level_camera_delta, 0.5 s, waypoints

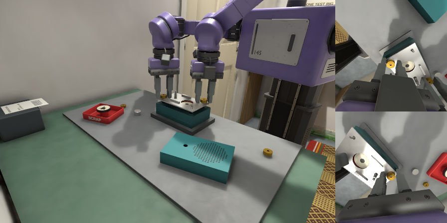R -10 228 637, 0 100 0, -97 0 -26, 29. L 123 229 603, 0 100 0, -100 0 -4, 29. Base. Camera 325, 1 42 91, 100 -2 0

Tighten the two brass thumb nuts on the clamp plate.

R500501500500497500484 L500500500500498500484 B500500500
